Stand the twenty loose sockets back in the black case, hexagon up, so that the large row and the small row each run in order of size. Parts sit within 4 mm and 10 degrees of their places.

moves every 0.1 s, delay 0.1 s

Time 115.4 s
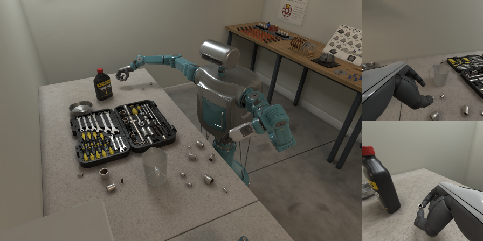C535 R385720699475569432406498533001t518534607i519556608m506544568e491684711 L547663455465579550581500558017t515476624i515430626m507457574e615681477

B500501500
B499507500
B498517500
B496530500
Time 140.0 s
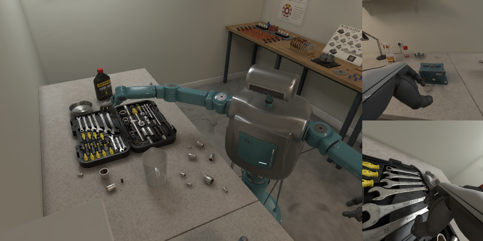C535 R391720577494600504413493549021t517522607i517572608m506544574e487678578 L629663373453579539563500577017t515476624i515430626m507457574e689681413

R500500500 B495493527
B493489541
B491486552
B489483561
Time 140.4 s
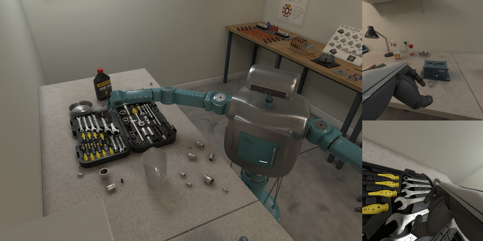C535 R386720555493600503408493539021t517522607i517572608m506544574e481678567 L646663380448579533554500584017t515476624i515430626m507457574e701681426

B488481568
B488480571
B488480571
B489481569
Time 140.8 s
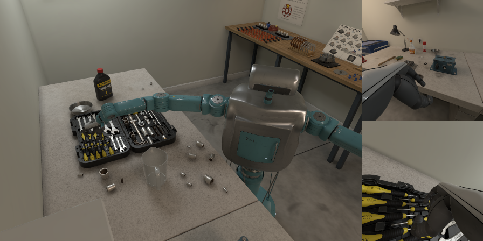C535 R382720513493600502402493518021t517522607i517572608m506544574e473678546 L674663398442579521535500594017t515476624i515430626m507457574e718681455

B490483564
B491485555
B492488545
B494491533
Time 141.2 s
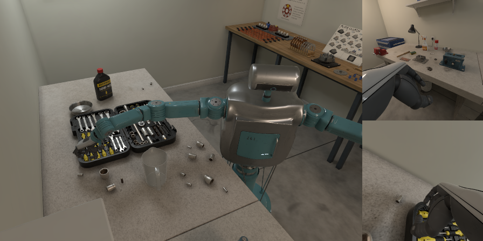C535 R386720479493600500400493501021t517522607i517572608m506544574e470678527 L694663417440579511518500598017t515476624i515430626m507457574e727681480

B497495519
B501497506
B506491499
B511482499
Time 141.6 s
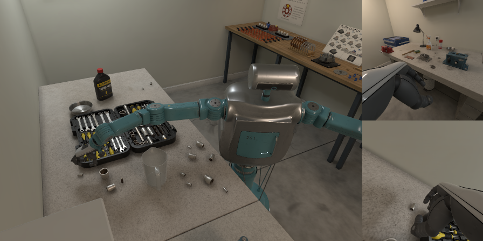C535 R387719472492600500400492497021t517522607i517572608m506544574e468678523 L696663420439579509515500599017t515476624i515430626m507457574e727681484

B512479500
B508486500
hold
hold
